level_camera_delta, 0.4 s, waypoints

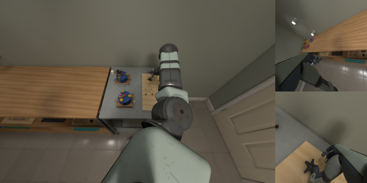R 136 673 658, -26 96 3, 10 0 99, 24, tips 14 14 91, 13 65 91, 5 37 62, -8 34 56. L -533 311 -29, 0 100 0, 81 0 -59, 81, tips 13 10 103, 18 -89 104, 3 -89 105, -11 -90 102. Base. Head -54 55. Camera 733, 0 82 57, 100 0 0

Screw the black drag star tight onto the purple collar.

R501556500500502499501t501500500i500500500m500500500r500500500 L500500500500500500500 B500500500
